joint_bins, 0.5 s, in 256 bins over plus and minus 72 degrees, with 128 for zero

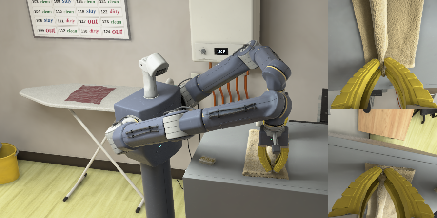R joints 119 14 -107 38 -116 136 37, 736 -217 32, 0 -1 -100, -91 -42 1, 3. L joints 129 8 -111 65 -88 116 127, 623 21 31, -1 0 -100, -91 -42 1, 4. Camera 1333 -1443 946, -58 68 -44, 78 62 -8

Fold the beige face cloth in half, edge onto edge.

125 125 128 121 128 126 125 0 126 128 127 126 127 127 127 2
